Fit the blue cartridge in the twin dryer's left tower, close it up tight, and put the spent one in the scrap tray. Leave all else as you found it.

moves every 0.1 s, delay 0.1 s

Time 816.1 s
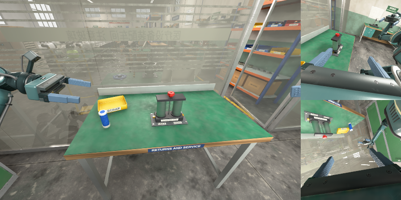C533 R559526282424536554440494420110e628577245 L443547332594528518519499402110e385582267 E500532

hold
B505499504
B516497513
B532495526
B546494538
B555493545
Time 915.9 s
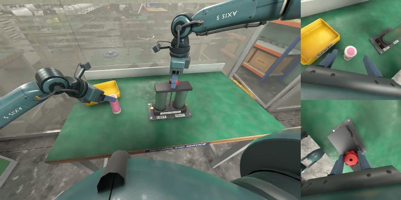C545 R525575345500600500519500598040e585500304 L450589341536576554583500445080e381565257 E486545

hold
hold
R500500500500500500500
R500500500500500500511
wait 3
R500500500500499500500
R500501500499481500500
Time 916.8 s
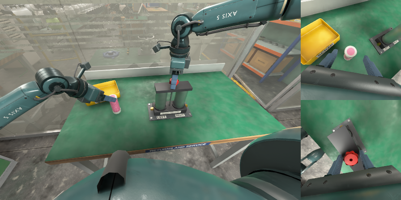C545 R525575345500600500519500598051e585500304 L450589341536576554583500445080e381565257 E486545

R501502499499459500500
R501502500500446500500e508513505
R501501500500443500500
R501500500500443500500
R501500500500442500500e506512503
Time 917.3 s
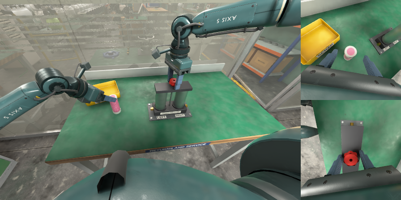C545 R525576345500600499444501583051e588505306 L450589341536576554583500445080e381565257 E486545

R501500500500442501500
R501500501500442501500
R500499501500442500500e505510503
R500500500500442500500
R501500501500442500500
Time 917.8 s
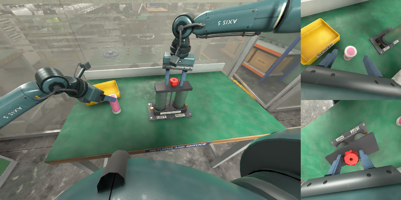C545 R525575345500600500400500505051e590509307 L450589341536576554583500445080e381565257 E486545

R500500500500442500500
R500499500500442500500
R500500500500442500500e500499500
R500500501500442501500e499496499
R499500501499442500500
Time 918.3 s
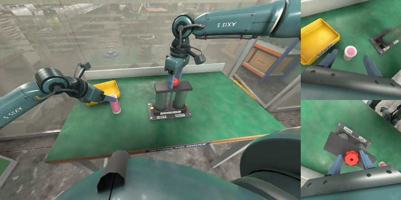C545 R525576345500600500454500411051e590511308 L450589341536576554583500445080e381565257 E486545

R500500501500442500500
R500500500500442500500e500499499
R500500499500442500500
R499499500500443500500
R499500500499442500500e500500500
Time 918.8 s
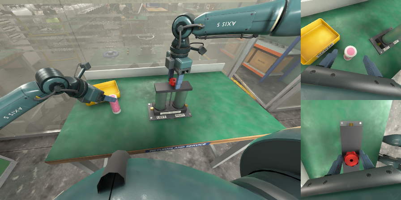C545 R525575345500600500544500410051e590510308 L450589341536576554583500445080e381565257 E486545

R500500500499442500500
R500500500500442500500
R499500500500442501500e500499500
R500500500500442500500
R500499500500444500500
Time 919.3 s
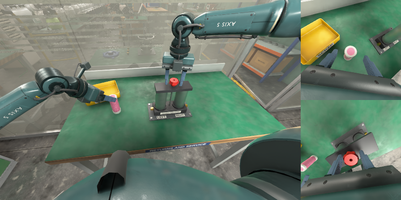C545 R525575345500600500600500492051e590511308 L450589341536576554583500445080e381565257 E486545

R500500500500461500500
R500501500500482500500
hold
R500500500500500500477
hold
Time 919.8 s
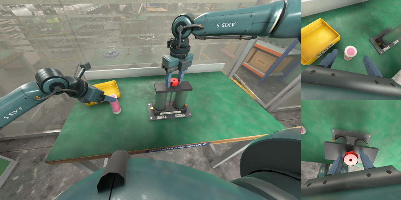C545 R525576345500600500588500547051e591512308 L450589341536576554583500445080e381565257 E486545

hold
hold
R501500500500502500500
R501500500500519500500
R501500500500541500500e498496499
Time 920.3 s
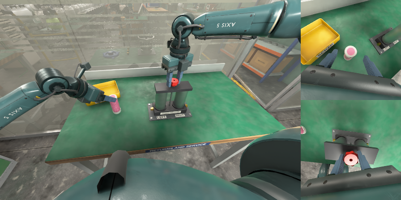C545 R525575345500600500590500544039e590511308 L450589341536576554583500445080e381565257 E486545

R500500500500554500500
R500500500500557500500
R500500500500558500500e496492498
R500500500500558500500
R500500500500558500500
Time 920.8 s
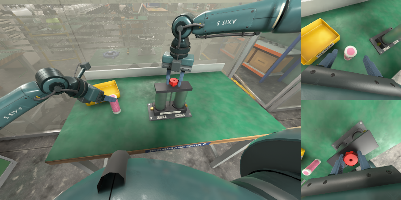C545 R525575345500600500587500451039e589507307 L450589341536576554583500445080e381565257 E486545

R500500500500558500500
R499500500500558500500e495491497
R499500500500558500500
R499500500500558500500
R499500501500558500500e496495499
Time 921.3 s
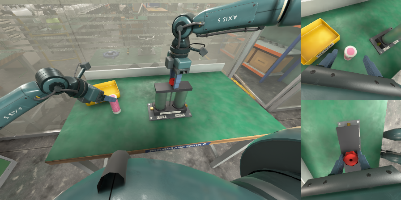C545 R525575345500600500502500400039e586501305 L450589341536576554583500445080e381565257 E486545

R499500501500558500500e498499500
R499500501500558500500e500502501
R499500501500558500500e499500500
R499500501500558500500e500501501
R499500501500558499500e499499501
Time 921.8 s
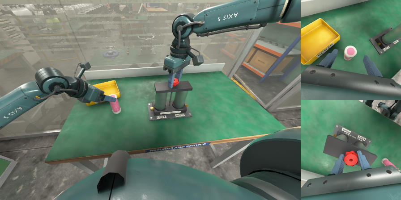C545 R525575345500600500421500439039e586501305 L450589341536576554583500445080e381565257 E486545

R500500501500558500500e500502502
R500500501500558500500e499500500
R500500501500558499500e499501501
R500500501500558499500e498500501
R500500501499558500500e500501501
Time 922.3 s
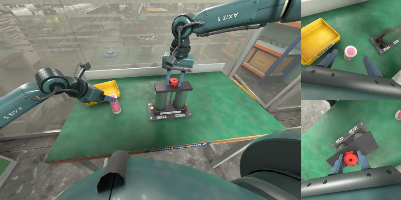C545 R525576345500600500411500545039e586501305 L450589341536576554583500445080e381565257 E486545

R500500501499559500500e499499500
R500500501500558499500e500501501
R500500500499558499500e499501501
R500500500499557500500
R500500500499540500500
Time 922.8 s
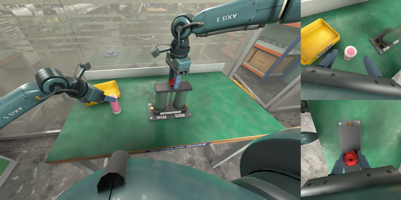C545 R525576345500600500494500600039e585500304 L450589341536576554583500445080e381565257 E486545

hold
R500500500499503500500
hold
R500500499499500500512
hold
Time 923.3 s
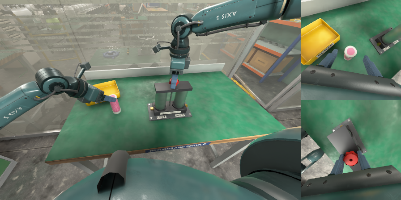C545 R525576345500600500519500598042e585499304 L450589341536576554583500445080e381565257 E486545

hold
R500500500500500500500
R500500500500499500500
R500500500500482500500e504506502
R501500500500459500500
R501500500500446500500e508513505
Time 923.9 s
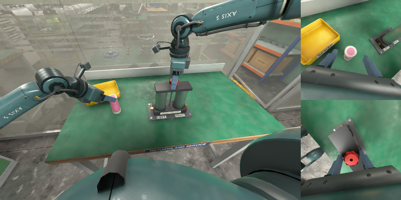C545 R525575345500600500502500600051e586501305 L450589341536576554583500445080e381565257 E486545

R501500500500443500500
R501500500500442500500
R501500500500442500500e506512504
R500500501500442500500
R501500501500443500500
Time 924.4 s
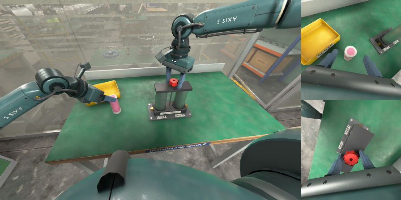C545 R525576345500600500415500553051e589507307 L450589341536576554583500445080e381565257 E486545

R501500501500442500500e504510503
R501500500499442500500
R500501500499442500500
R500500500500442501500
R500500500500442501500
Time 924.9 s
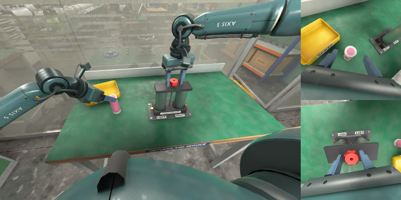C545 R525576345500600499407500464051e590510308 L450589341536576554583500445080e381565257 E486545

R500500501500442500500
R500500501500442500500e498497499
R499500500500442500500
R500499500500442500500
R499500500499442500500e499499500
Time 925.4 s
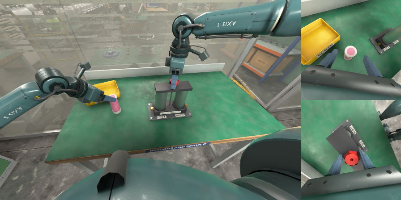C545 R525575345500600500483500401051e590510308 L450589341536576554583500445080e381565257 E486545

R500500501499443501500
R499500500500442501500
R500500500500442500500e500498500
R500501500500441500500
R499500500500442500500
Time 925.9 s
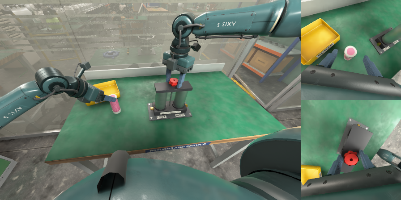C545 R525576345500600500583500444051e590511308 L450589341536576554583500445080e381565257 E486545

R500500500500442500500e498499500
R500500500500442500500
R500500500500444500500
R500500499500461500500
R500500500500483500500
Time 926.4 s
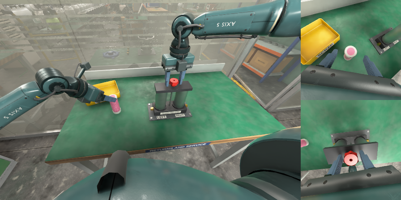C545 R525576345500600500592500540051e590511308 L450589341536576554583500445080e381565257 E486545

hold
R500500500500500500477
hold
hold
hold
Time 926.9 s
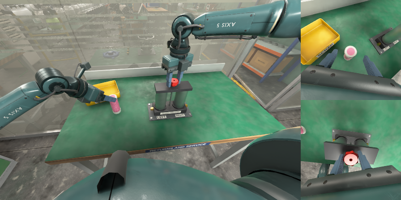C545 R525576345500600500589500546040e590511308 L450589341536576554583500445080e381565257 E486545

R500500500500502500500
R500500500500519500500e500500500
R500500500500540500500
R500500501500554500500
R500500501500558500500e497492498
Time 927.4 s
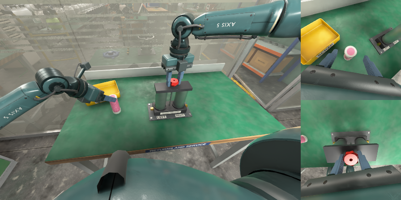C545 R525576345500600500599500511040e590510308 L450589341536576554583500445080e381565257 E486545

R500500501500558500500
R500500501500558500500
R500500501500558500500
R500500501500558500500e495491497
R499500501500558500500
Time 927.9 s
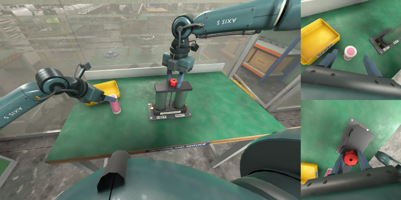C545 R525576345500600500560500420040e588505306 L450589341536576554583500445080e381565257 E486545

R499500501500558500500
R499500501500558500500e494490497
R500500501500558499500e498498500
R499500501500558499500
R499500501500557500500e499500500
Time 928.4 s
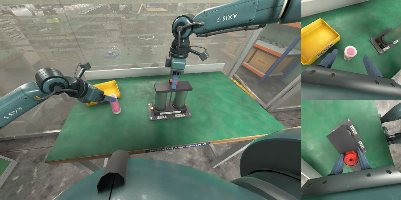C545 R525576345500600500462500408040e586501305 L450589341536576554583500445080e381565257 E486545

R499500501500558500500e499500500
R500500501500558500500e501502501
R499500501500558500500e499499500
R500500501500558500500e500501501
R500500501500558500500e499499500
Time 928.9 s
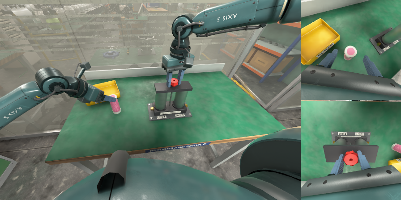C545 R525576345500600500403500475040e586501305 L450589341536576554583500445080e381565257 E486545

R500500501500558499500e500501501
R500500501500559499500e499500500
R500500501500559499500e500502501
R500500501500558499500e498499500
R500500500500558499500e499500501
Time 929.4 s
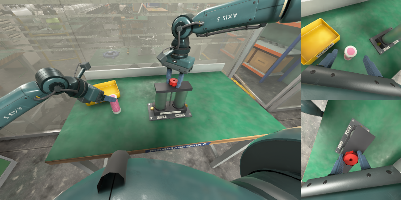C545 R525576345499600500437500578040e586501305 L450589341536576554583500445080e381565257 E486545

R500500500500558499500e498499500
R500500500499557499500
R500500500499539500500
R500500500499517500500
hold
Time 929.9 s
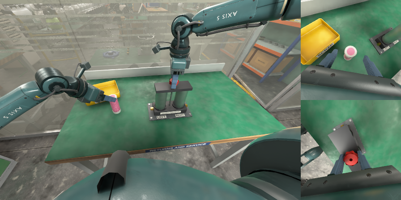C545 R525576345500600500516500599040e585499304 L450589341536576554583500445080e381565257 E486545

hold
R500500500499500500512
hold
hold
hold
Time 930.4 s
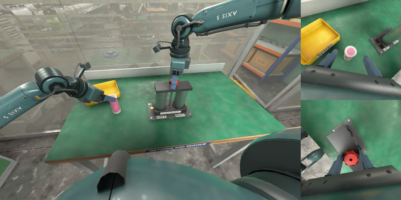C545 R525576345499600500519500598052e584499304 L450589341536576554583500445080e381565257 E486545

R500500499500498500500
R500500499500481500500
R500500500500460500500e506510504
R501500500500447500500
R501500500500443500500e508514505
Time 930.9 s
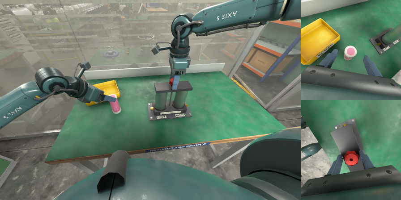C545 R525575345500600500492500600052e586501305 L450589341536576554583500445080e381565257 E486545

R501500500500442500500
R501501500500442500500
R501500501500442500500e506511504
R500500500500442500500
R500500501500442501500
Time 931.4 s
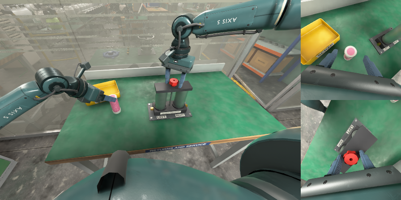C545 R525576345500600500406500535052e589508307 L450589341536576554583500445080e381565257 E486545

R501500500500442500500e504511503
R501500501500442500500
R500501500500442500500e501502500
R500500501500442501500
R500500500500442500500
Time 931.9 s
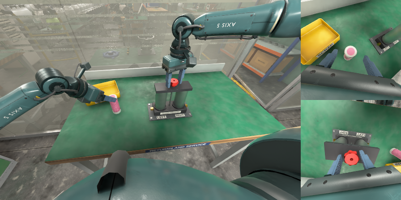C545 R525576345500600500422500437052e590511308 L450589341536576554583500445080e381565257 E486545

R500500501500442500500e499499500
R500500500500442500500
R499499500499442500500
R499500500499442500500e498499501
R499500501500443500500
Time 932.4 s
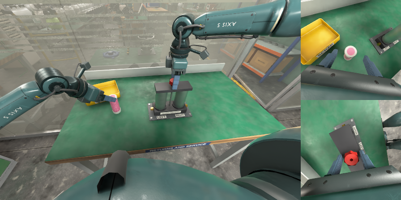C545 R525576345500600500514500401052e590511308 L450589341536576554583500445080e381565257 E486545

R500500500500442501500
R500500500500442500500e500500500
R500501500500442500500
R499500500500442500500
R500500499499442500500e499499500
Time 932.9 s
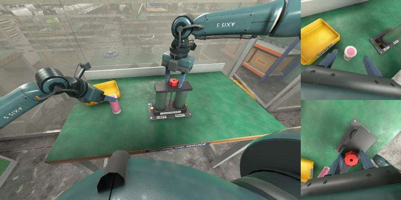C545 R525576345500600500588500452052e590511308 L450589341536576554583500445080e381565257 E486545

R500500500499442500500
R500500500500444500500
R500500500500461500500
R500500500500482500500
hold
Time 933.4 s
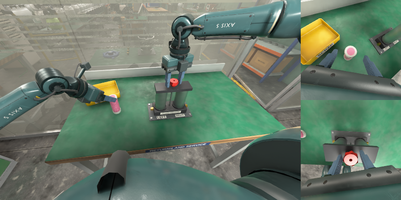C545 R525576345500600500589500545052e590512308 L450589341536576554583500445080e381565257 E486545

R500500500500500500477
hold
hold
hold
R500500500500502500500
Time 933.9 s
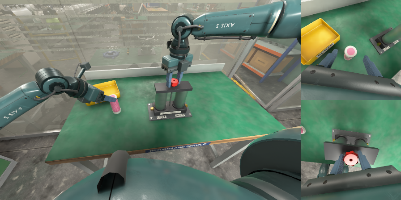C545 R525576345500600500589500546041e590512309 L450589341536576554583500445080e381565257 E486545

R500500500500519500500
R500500500500540500500e499495498
R500500500500554500500
R500500500500558500500
R500500500500558500500e497492497
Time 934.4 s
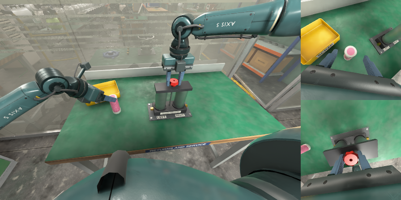C545 R525576345500600500600500501040e590510308 L450589341536576554583500445080e381565257 E486545

R500500500500557499500
R500500500500558499500
R499500500500559499500e495490497
R499500500500558499500
R499500500500558499500
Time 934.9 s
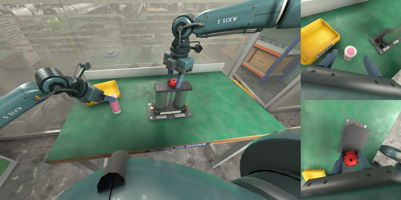C545 R525576345499600500551500414040e588505306 L450589341536576554583500445080e381565257 E486545

R499500500500558499500
R499500501500557499500e497497500
R499500501500557500500
R499500501500558500500e501503502
R499500501500559500500e500501501
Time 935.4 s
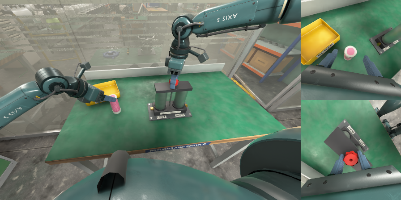C545 R525576345500600500453500412040e586501305 L450589341536576554583500445080e381565257 E486545

R499500501500559500500e501503501
R499500501500558500500e499499500
R499500501500558500500e500502501
R500500501500558500500e499499500
R500500501500558499500e500502501
